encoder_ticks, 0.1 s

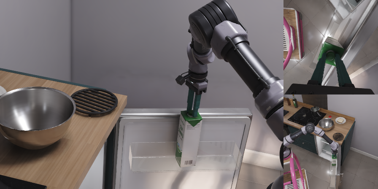R joints 84 63 -34 81 26 58 35, 60 -748 883, 1 1 -100, -2 -100 -1, 26. Camera 1046 420 1821, -47 -73 -50, -86 50 8
3003,2762,1663,2971,2340,2707,2443,26

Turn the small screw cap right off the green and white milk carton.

3047,2730,1748,2985,2267,2651,2181,0
